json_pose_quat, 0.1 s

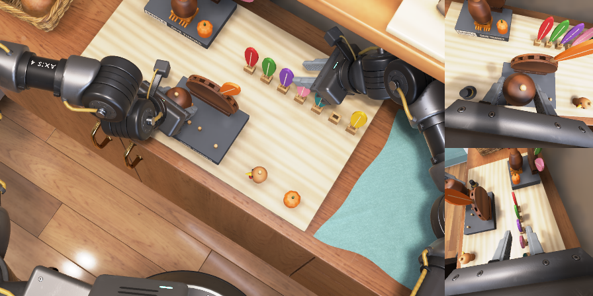R 657 -43 140, 12 63 -77, 98 -20 -1, 30. L 523 174 109, 55 -17 -82, -30 -95 0, 56. Camera 137 -52 1278, 27 9 -96, 35 -93 1
{"right": {"position": [0.657, -0.043, 0.140], "rotation": [0.218, -0.728, -0.595, -0.262], "gripper": 0.030}, "left": {"position": [0.523, 0.174, 0.109], "rotation": [0.045, 0.943, -0.145, 0.297], "gripper": 0.056}}

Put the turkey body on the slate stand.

{"left": {"position": [0.513, 0.140, 0.095], "rotation": [0.054, 0.937, -0.175, 0.296], "gripper": 0.046}}
